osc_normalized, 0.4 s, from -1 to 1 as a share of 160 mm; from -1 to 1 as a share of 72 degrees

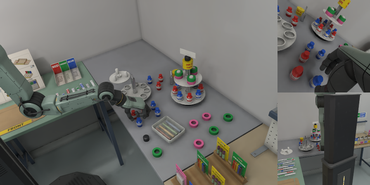R 519 -291 71, 0 1 -100, 90 -44 -1, 44, tips 19 25 149, 31 87 150, 8 88 150, -13 48 80. Base. Camera 42 -989 893, 46 63 -62, 73 -67 -14

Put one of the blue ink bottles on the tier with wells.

[0.000, -0.005, -0.186, 0.000, 0.000, 0.000, 0.24, 0.000, 0.000, 0.000, 0.000, 0.000, 0.000, 0.000, 0.000, 0.000, 0.000, 0.000, 0.000, 0.000, 0.000, 0.000]
